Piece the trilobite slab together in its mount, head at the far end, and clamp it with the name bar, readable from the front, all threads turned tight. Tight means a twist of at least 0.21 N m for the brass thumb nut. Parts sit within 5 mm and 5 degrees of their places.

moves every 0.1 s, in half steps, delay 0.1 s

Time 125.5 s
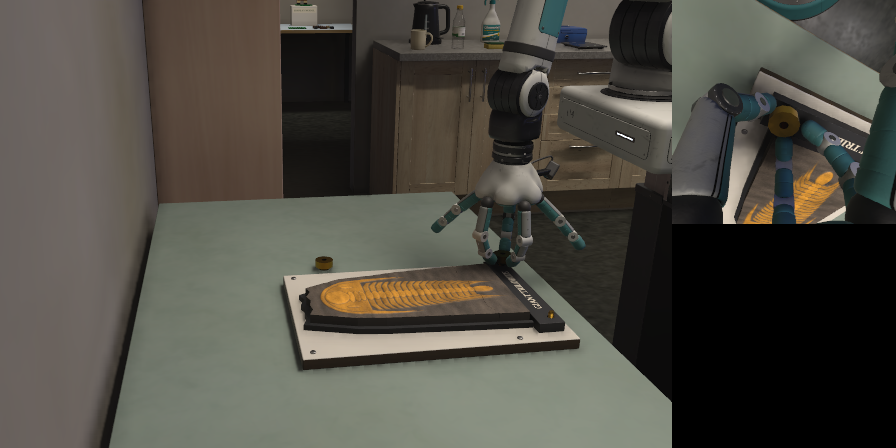C521 R566611516500600501489501401035t500475647i613464629m515520647r485520647l387464629e595452535

R502498502500396500500
R502498502500396500500
R502498502500396500500
R502498502500396500500
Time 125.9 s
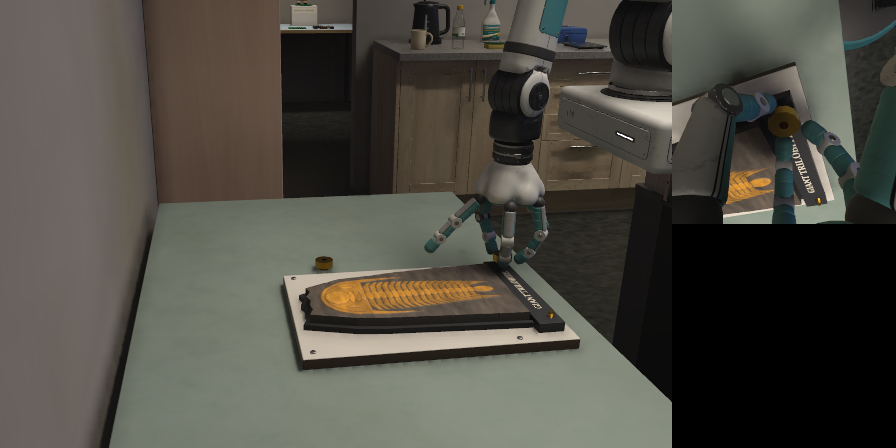C521 R566611516500600501562501421035t500475647i613464629m515520647r485520647l387464629e595452535

R502498502498396500500
R502500502498396500500
R502500502500396500500t500501500m498498500r501498500
R502498502500396500500t500505500m496496500r503496500
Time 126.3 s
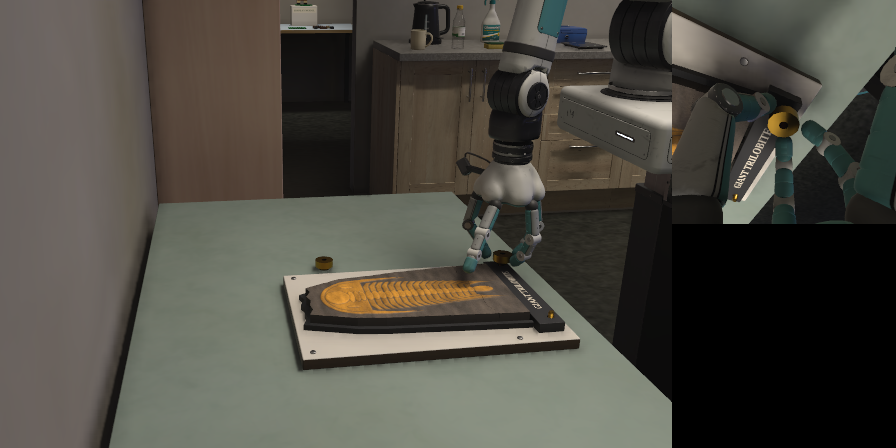C521 R566611516500600500599500487034t500475647i613464629m515520647r485520647l387464629e595452535

R502498502500396500500m496496500r503496500
R502498502500426500500t500505500m496495500r503495500
Rt500500499r504495500
R500498500500504500500t500500499m500499499r502497499
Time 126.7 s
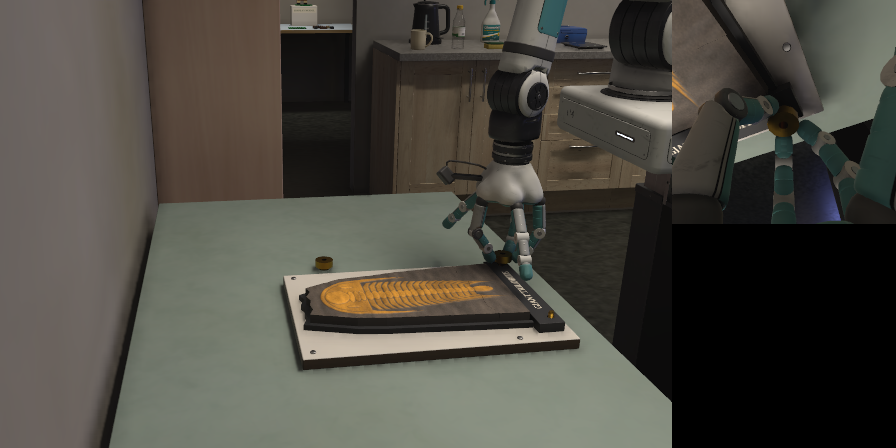C521 R566611516500600500592500538026t500478647i613464629m512517648r488516648l387464629e595452535

R500500502500522502500t500505498i499500501m498496497r502498498l501500501
R500500502500548502500t500509497i495501504m496493496r503496497l505501504
R500498502500580500500t500511495i494502505m494491495r504493495l506502505
R500498502500598500500t500509496i494502505m494492496r504493496l506502505
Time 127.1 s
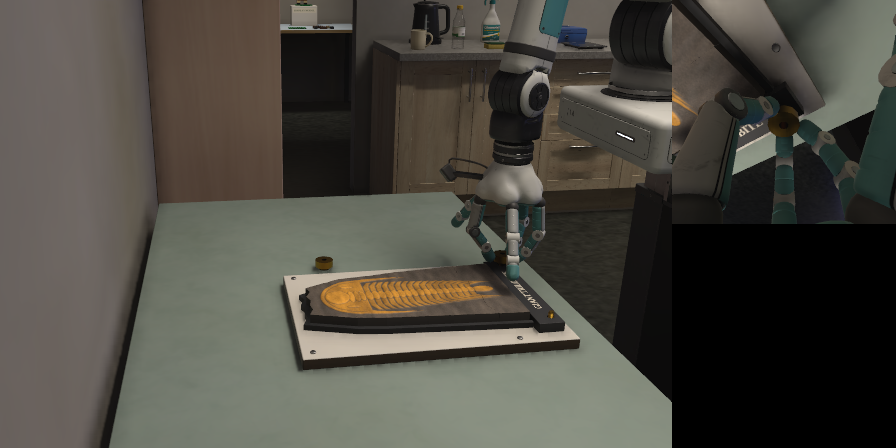C521 R566611516500600500600500504025t500480647i609465632m512517647r489516647l391464632e595452535

R502498502500604500500i494502505r504492496l506502505
R502498502500604500500i494502505m494491495l506502505
R502498502500604500500i494502504l506502504
R502498502500604502500i494502504l506502504
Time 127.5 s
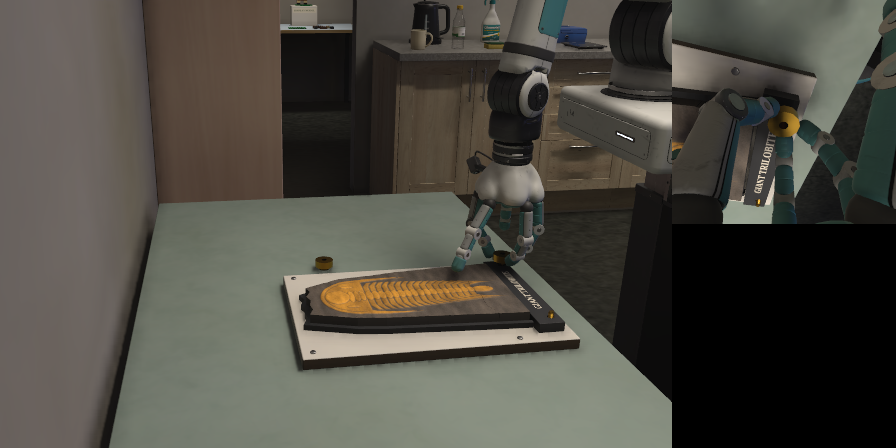C521 R566611516500600500574500433024t500480647i603467638m511517647r489516647l397467638e595452535

R502498502500604502500i494502504l506502504
R502498502500604500500i493502504l507502504
R502498502500604500500i493502504l507502504
R502498502500604500500i493502504l507502504
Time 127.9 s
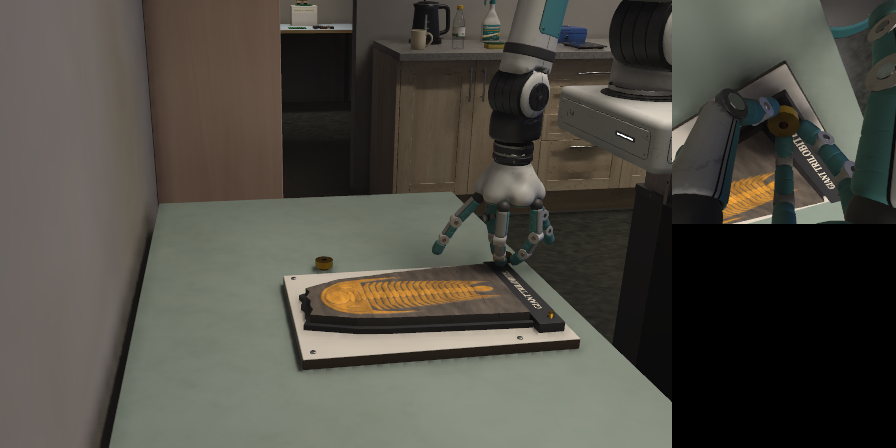C521 R566611515500600501507501400024t500479647i595469642m511517647r489516647l405469642e595452535

R502498502500604500500i494502503l506502503
R502498502500606500500
R502498502500608500500
R502498502498610500500
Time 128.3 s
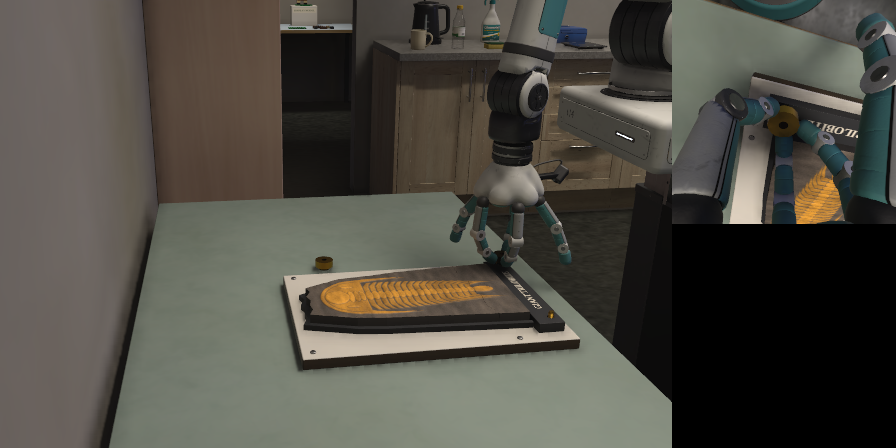C521 R566611515500600501434501425024t500479647i589471645m511517647r489516647l411471645e595452535

R502498502500610502500
R502498502500608500500
R503498503500608500500
R502498502500610500500
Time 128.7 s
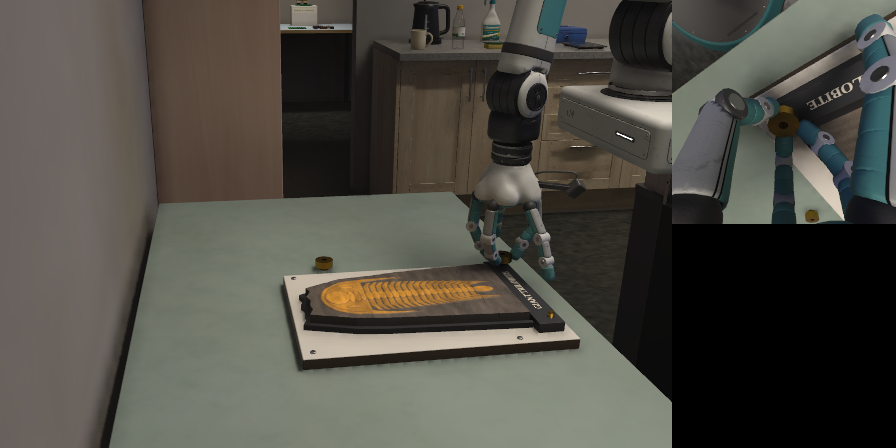C521 R566611516501600500400501496024t500480647i589471645m511517647r489516647l411471645e594452535

R502498502500610500500
R503498503500608500500
R503498503500608502500
R502498502500608502500
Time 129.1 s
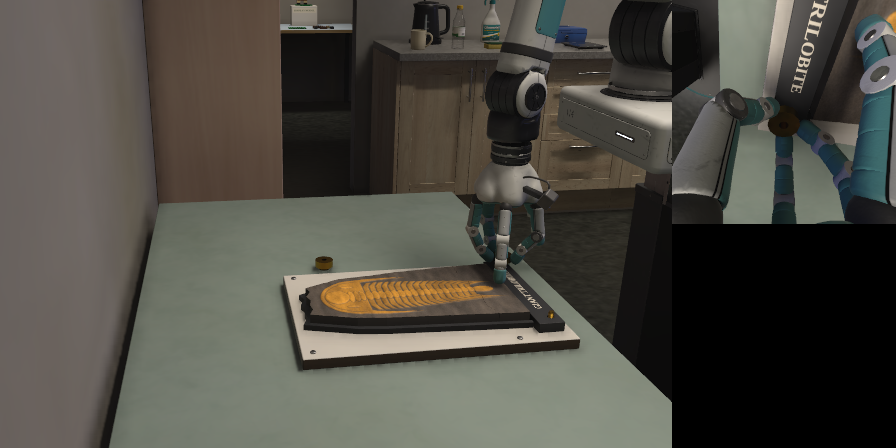C521 R566611516500600500428500569024t500480647i589471645m511517647r489516647l411471645e595452535

R502498500500606500500
R502498500500606500500
R502498500500604500500
R502498500500604500500
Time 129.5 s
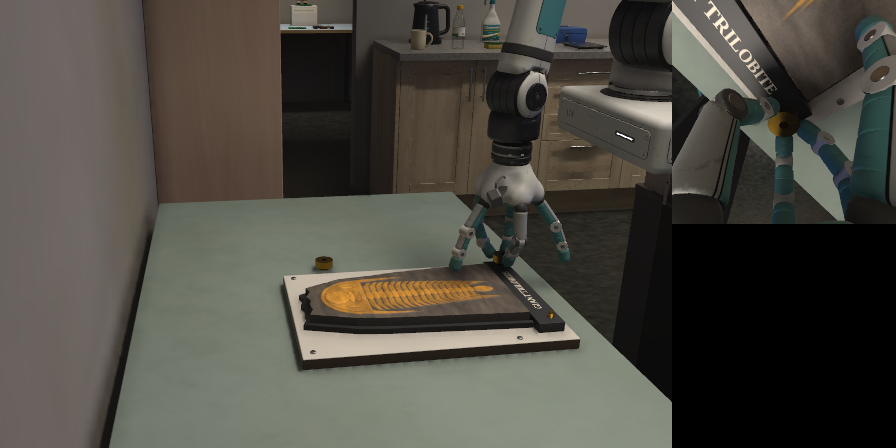C521 R566611516500600500498500600024t500480647i589471645m512517647r489516647l411471645e594452535

R502498502500604500500
R502498502500604502500
R502498502500592502500
R502498500500552500500
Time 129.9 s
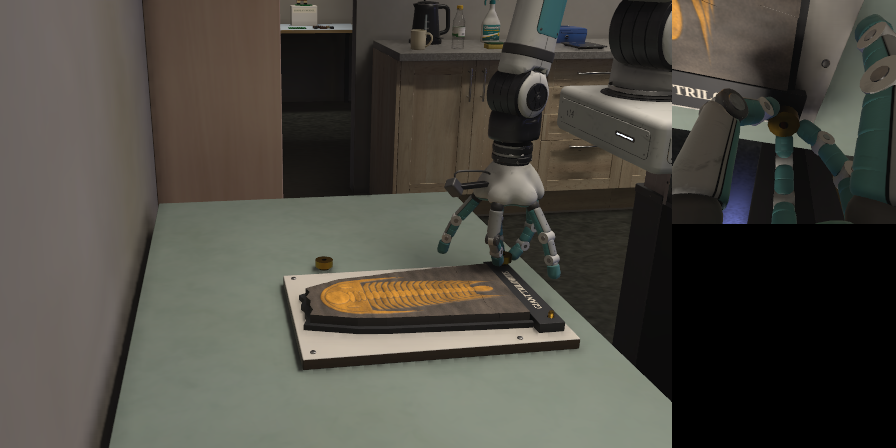C521 R566611516500600500566500575024t500480647i589471645m512517647r489516647l411471645e595452535

R500498500500516500500
R500498502500502500500t500508496m495492496r503493496
Rr503492496
Rt500506497m496495497r502495497
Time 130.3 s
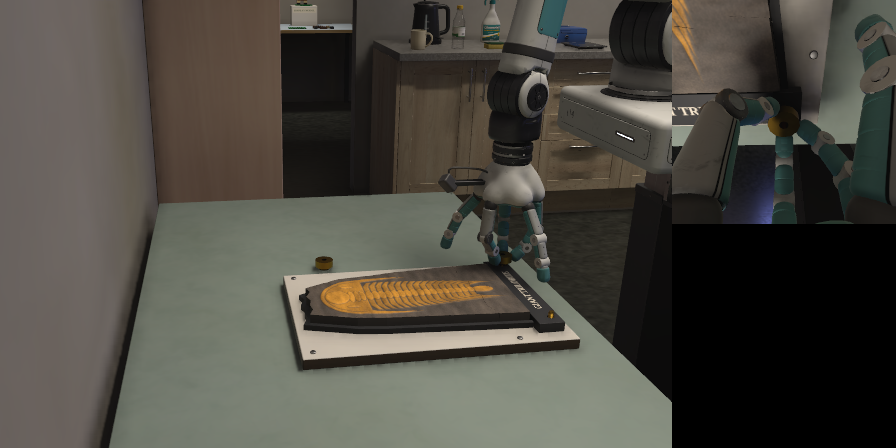C521 R566611516500600500572500570024t500480647i589471645m512517647r489516647l411471645e595452535

R502496502500496500500t500501499m499499499r501499499
R502496502500490500500t500499500m501500500r500501500
R502498500500482500500m501500500
R502498500500466500500t500499500m501500500r500501500
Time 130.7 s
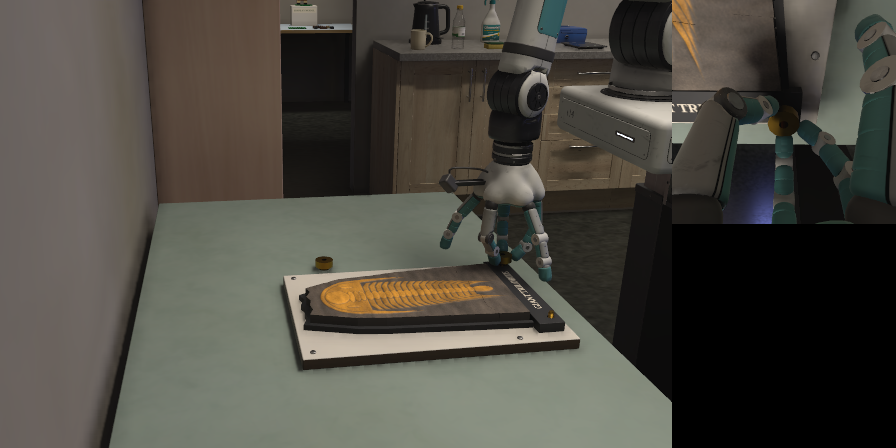C521 R566611516500600500566500575027t500478647i589471645m512518648r488517647l411471645e595452535

R502498502500436500500m501501500
R500498502498410500500t500496500m502503499r498503500
R500498502498398500500t500497500r498503500
R502498502500396500500r498503500
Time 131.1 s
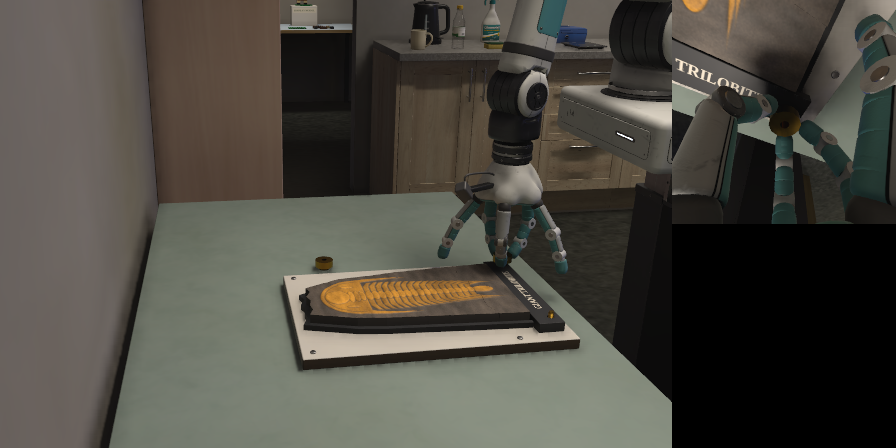C521 R566611515500600500513500599032t500475647i589471645m514520647r487519647l411471645e595452535

R502498502500396500500i507498497m501501500l493498497
R502500502500396500500i513496492l487496492
R502500502500394500500i516495490l487496492
R502498502500392500500i515495490r500500499l487496491
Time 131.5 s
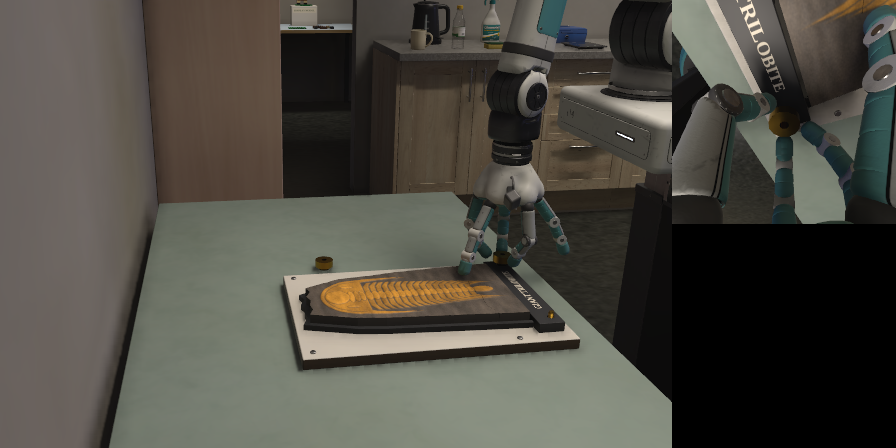C521 R566611516500600500439500580035t500475647i600468639m515521647r485521647l401468639e595452535

R502498502498392500500i510497492l488496491
R502498502498392500500i508497494l490497492
R502498502500392500500
R502498502500392500500
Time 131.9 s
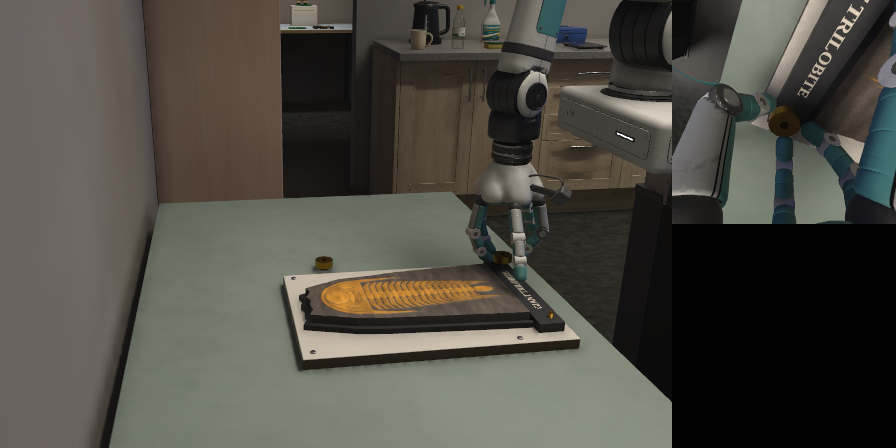C521 R566611516500600500401500512035t500475647i611464631m515521647r486521646l389464630e595452535

R500500502500390500500
R500500502500390500500i501500499
R502498502500392500500
R502498502500392500500
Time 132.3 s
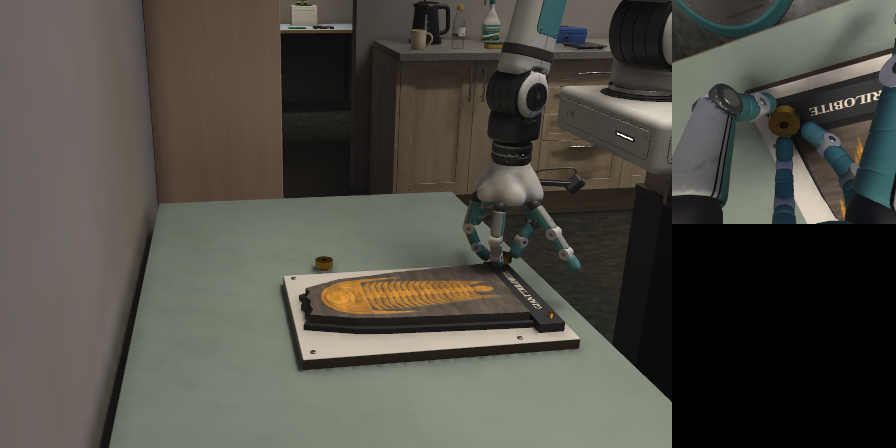C521 R566611516500600500423501436035t500475647i612463629m515521647r485521646l388464630e595452535

R502498502500392500500
R502500500500392500500
R502500500500394500500
R502498502500394500500
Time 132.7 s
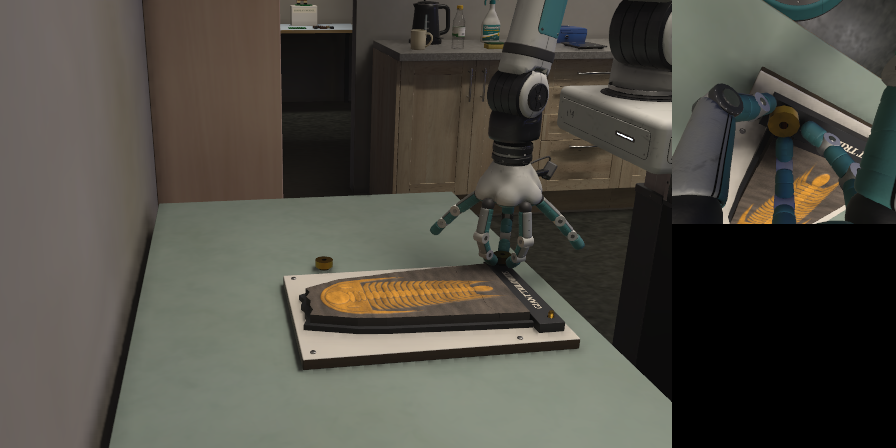C521 R566611515500600501492501400035t500475647i613463629m515521647r485521646l388464630e595452535

R502498502500396500500
R502498502500396500500
R502498502500396500500
R502498502498396500500
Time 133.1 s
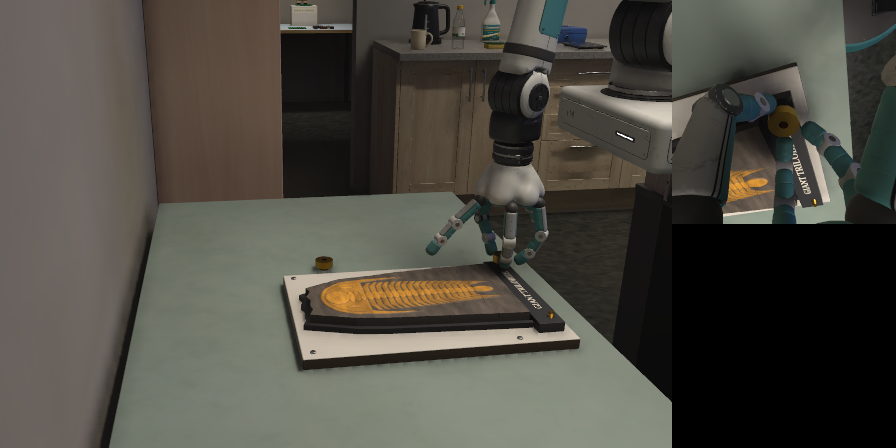C521 R566611516500600501565501424035t500475647i613463629m515521647r485521646l388464630e595452535

R502500502498396500500
R502500502500396500500
R502498502500396500500t500503500m499498500r500499500
R502498502500396500500t500505500m497495500r502496500
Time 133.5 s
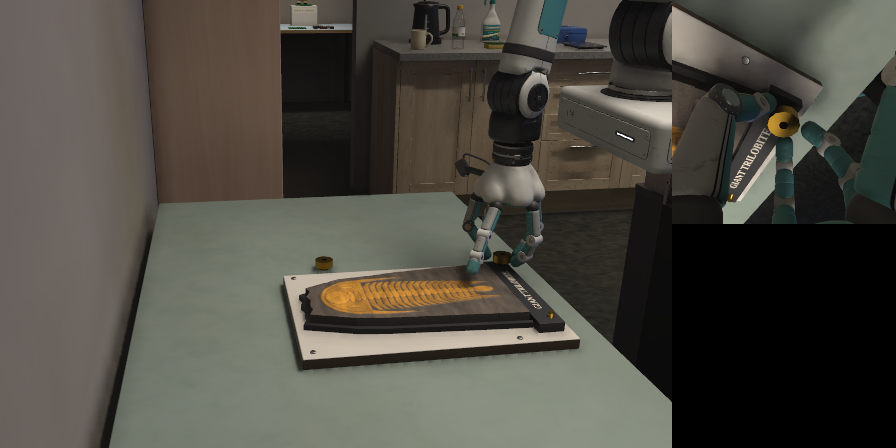C521 R566611515500600500600500491034t500475647i613463629m515521647r485521646l388464630e595452535

R502498502500400500500t500505500
R502498502500434500500t500506500m497495500r503496500
R502498502498478500500t500501500m497495500r503496500
R502500502498510502500m499499499r501498500
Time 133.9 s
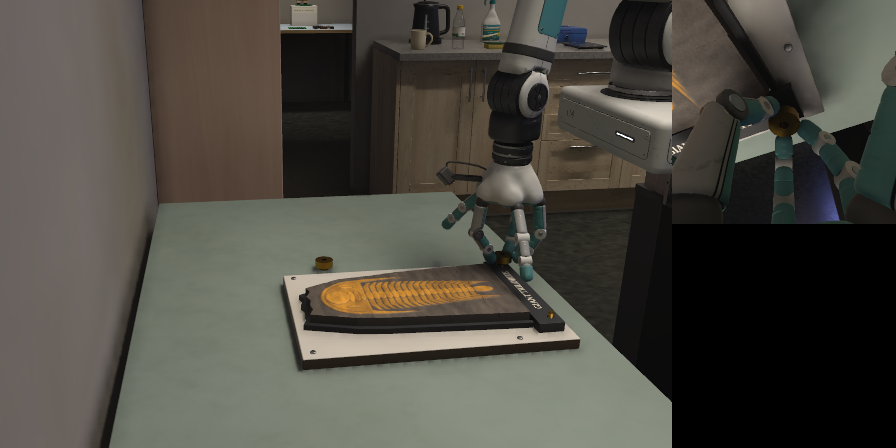C521 R566611516500600500593500538026t500479648i613463629m512517648r487517647l388464630e595452535

R502500502500526502500t500505497i499500501m498497497r502498498
R500500502500554500500t500509496i496501504m496495497r503496497l503501503
R500498502500584500500t500511495i494502505m494494496r504494496l506502505
R502498502500600500500i494502505
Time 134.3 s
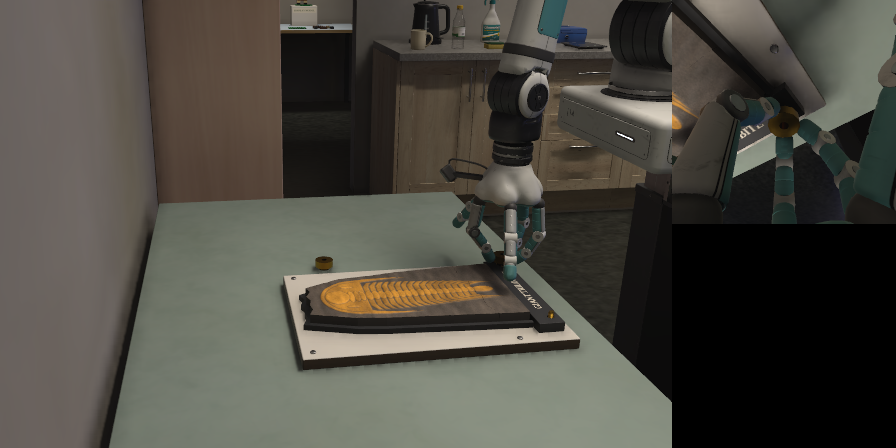C521 R566611516500600500600500500024t500481647i610464632m512516647r488517646l390464632e595452535

R502498500500604500500i494502505m494493496l506502505
R502498502500604500500i494502505l506502505
R502498502500604500500i494502505l506502504
R502498500500604500500i494502504l506502504
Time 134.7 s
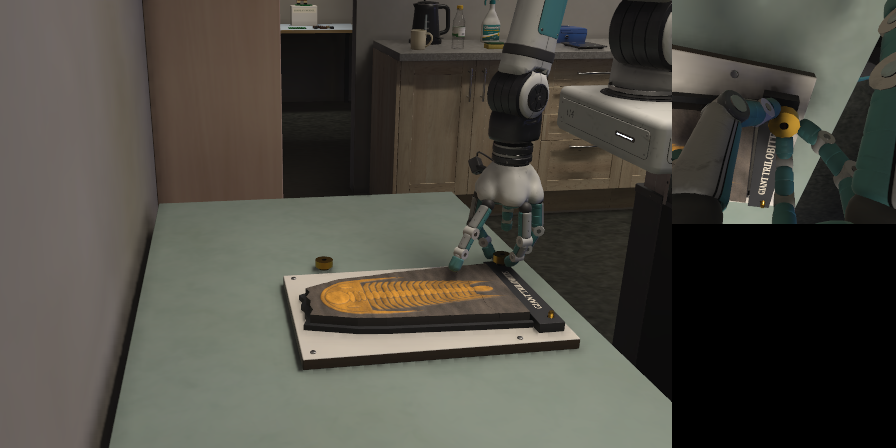C521 R566611516500600500572500430024t500481647i603467638m512516647r488517646l397467637e594452535

R502498500500604500500i494502504m494494496l507502504
R502498502500604500500i495502503l507502504
R502498502500604500500i495502503l507502504
R502498502500604500500i495501503l506502503
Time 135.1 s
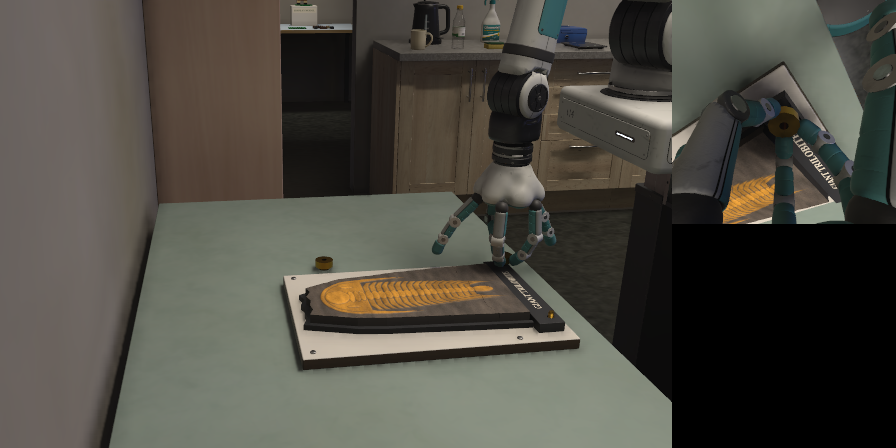C521 R566611516500600501503501400024t500481647i597469642m512516647r488517646l405469642e594453535

R502498502500604500500i496501502m494494496l505502503
R502498502500606500500
R502498502500608500500
R502498502500610502500i498501501l502500501
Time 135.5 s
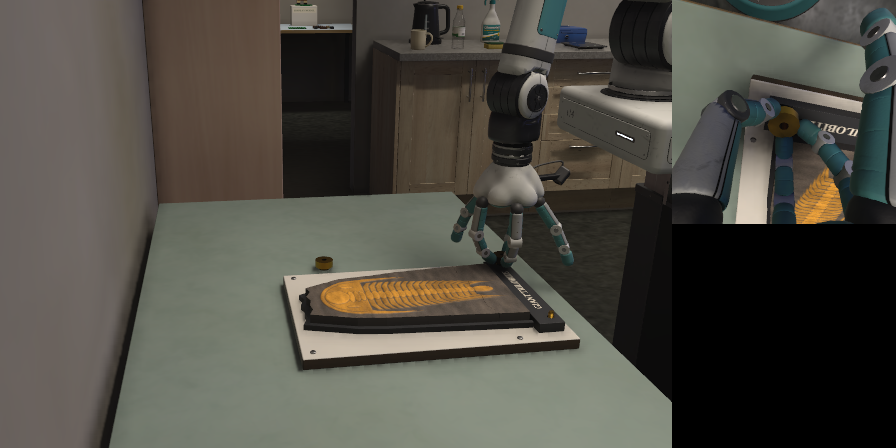C521 R566611516501600501431501427024t500481647i593470644m512516647r488517646l410471645e594453535

R502498502500610502500
R502498502500608500500
R502498502500608500500i498501501m493494496
R502498502500610500500
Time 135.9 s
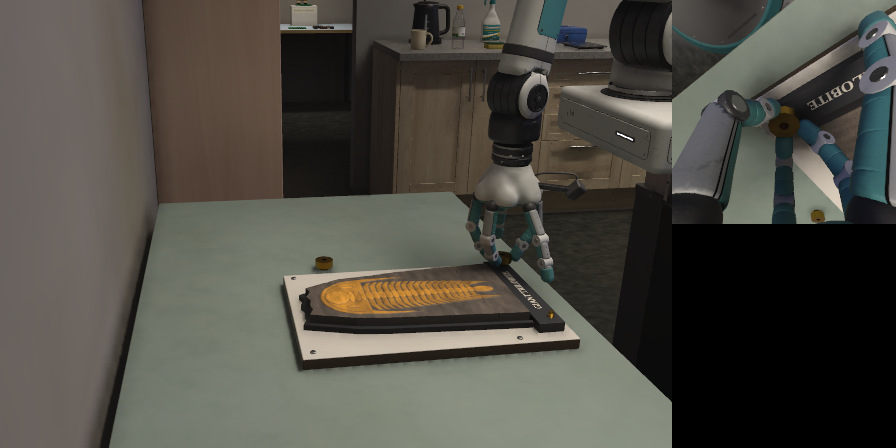C521 R566611516500600501400500500024t500481647i591471645m512516647r488517646l411471645e594453535

R502498502500610500500
R502498502500608500500
R502498502500608502500
R502498502500608502500
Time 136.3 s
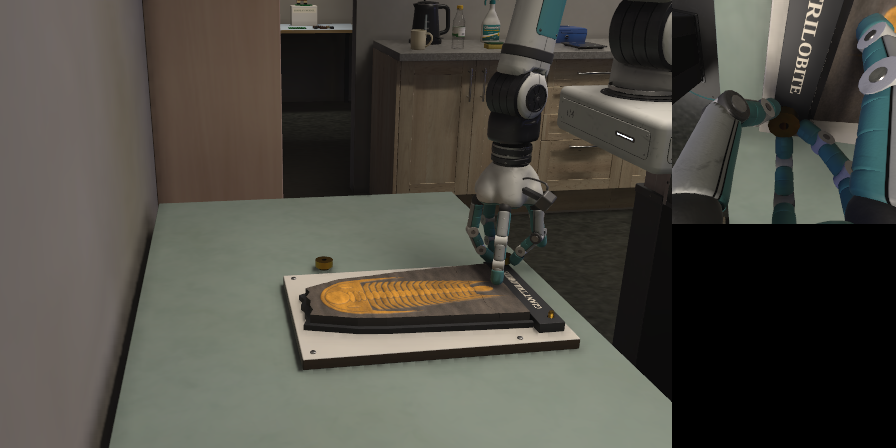C521 R566611516500600500431500572024t500481647i590471645m512516647r488517646l411471645e594453535

R502498502500606500500
R502498502498606500500
R502498502500604500500
R502498502500604500500
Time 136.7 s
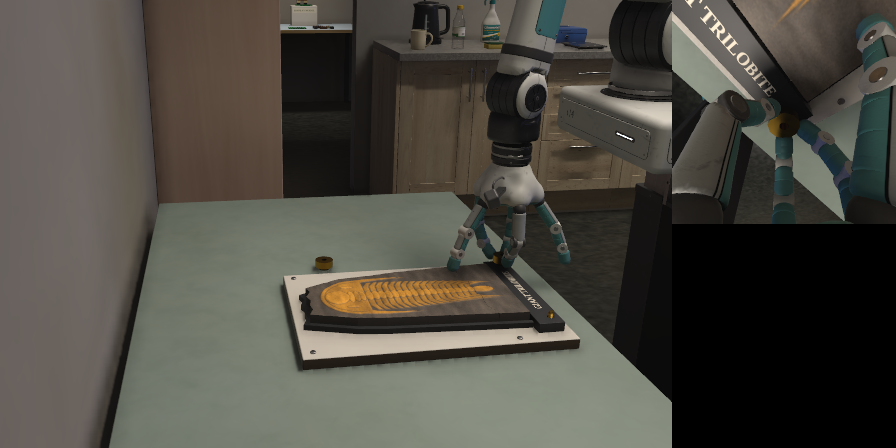C521 R566611516500600500502500600024t500481647i590471645m512516647r488517646l411471645e594453535

R502498502500604500500
R502498502500604500500
R503498503500584500500
R503498503500544500500
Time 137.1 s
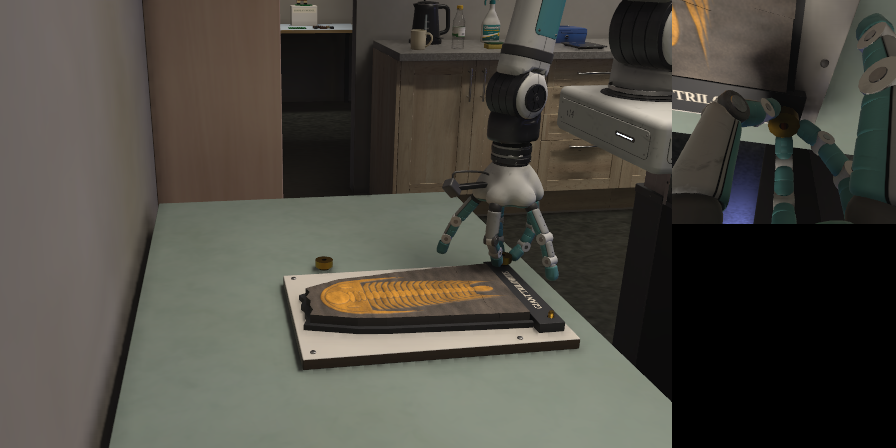C521 R566611516500600500568500574024t500481647i590471645m512516647r488517646l411471645e594453535

hold
hold
R502496502500496500500t500507497i499500500m495495497
R502496502500492500500t500503499m498498499r501498499
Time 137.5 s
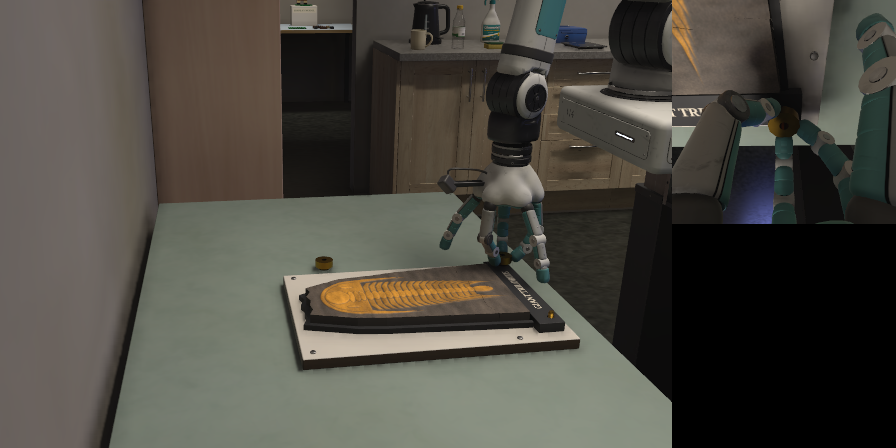C521 R566611516500600500571500570024t500481647i590471645m512516647r488517646l411471645e594453535

R502496502500484500500t500499500i501500500m501500500r500501500
R502494502500472500500i501500500m500501500r500501500
R502496500500442500500m501501500r500501500
R502498500500412502500t500500499
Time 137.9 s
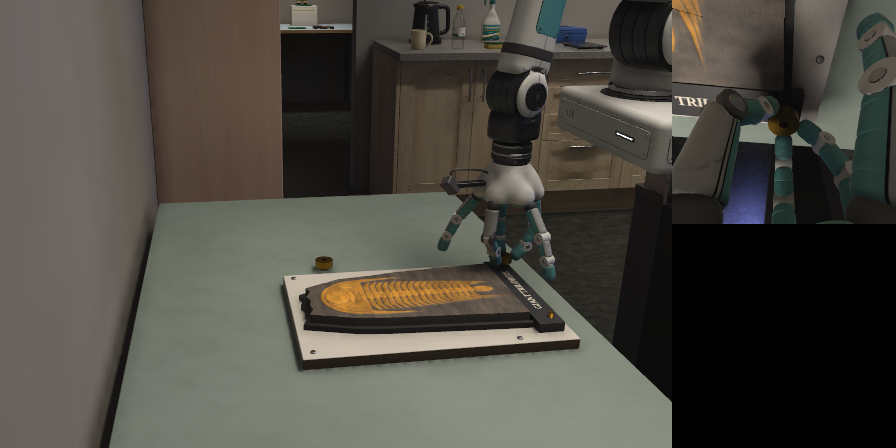C521 R566611516500600500552500586027t500479647i590471645m512518647r487518647l411471645e595452535

R502498502500398500500t500498499m502502499r499502499
R502498502500396500500t500496499m503503499r498503499
R502498502498396500500
R502498502498396500500i510497494r499501500l489497494
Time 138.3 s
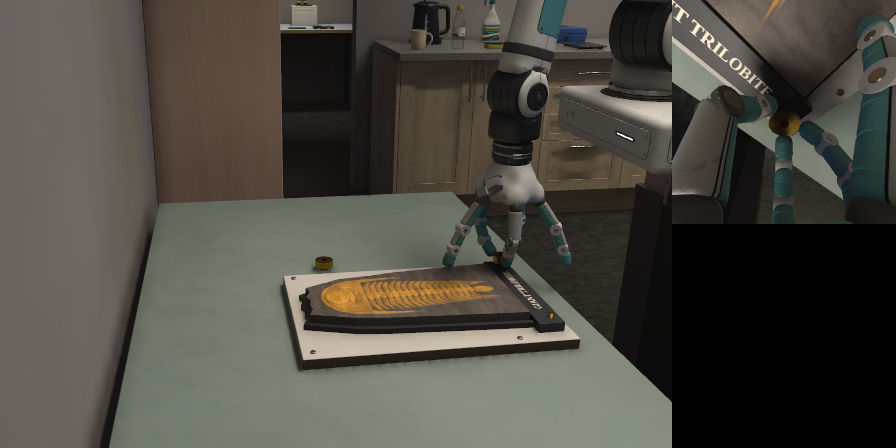C521 R566611516500600500478500598034t500475646i590471645m515520646r485520646l411471645e595452535

R502498502500396500500i516495490r500500501l487496492
R500498502500394500500i517494489r500500501l487496492
R500500502500392500500i512496491m500499500l487496491
R502500502500392500500i508497493l490497493
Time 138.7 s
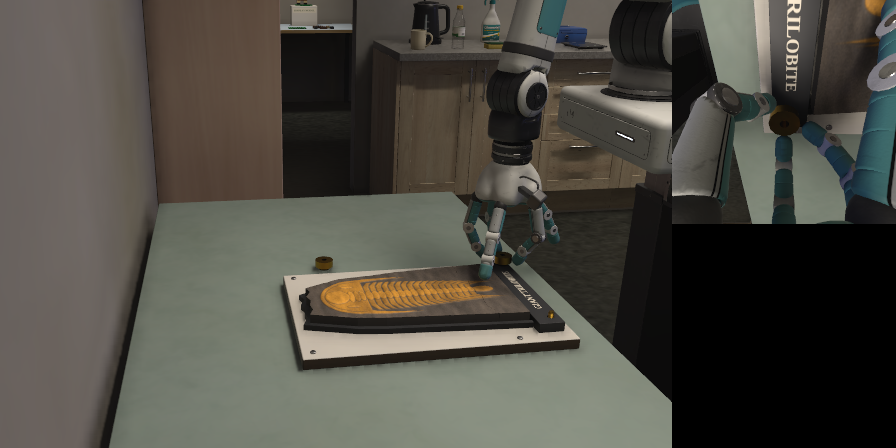C521 R566611516500600500415500553035t500475646i608465634m515521646r485520647l396466637e595452535

R502498502500390500500l492497493
R502498502500390500500i505498495l495498496
R502498502500392500500i503499498
R502500500500392500500
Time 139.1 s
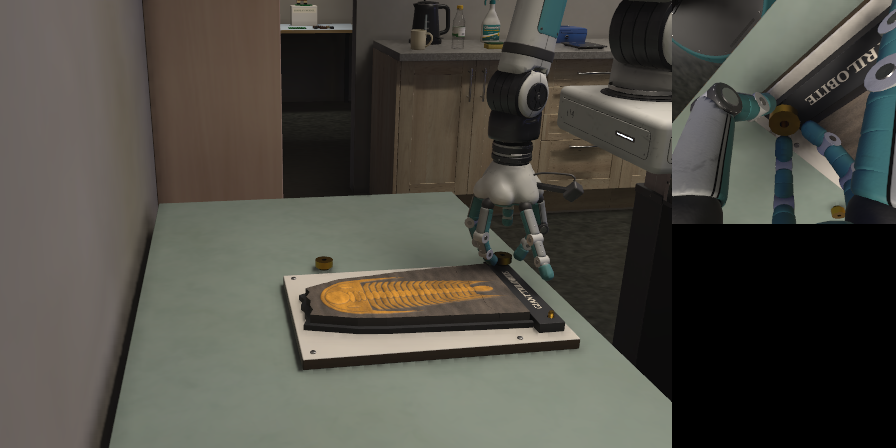C521 R566611516500600501403500475035t500475646i609465633m515520646r485521647l388463630e595452535

R502500500500392500500i504499496
R502498502500390500500i503499497
R502498502500390500500
R502498502500392500500
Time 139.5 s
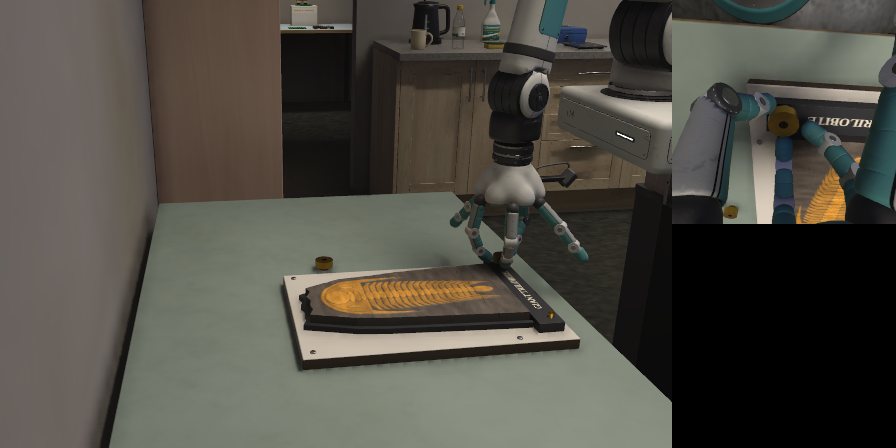C521 R566611516500600501451500413035t500475646i612464630m515520646r485521647l387463629e595452535

R502498502500394500500
R502498502500396500500
R502500502500396500500
R502500502500396500500
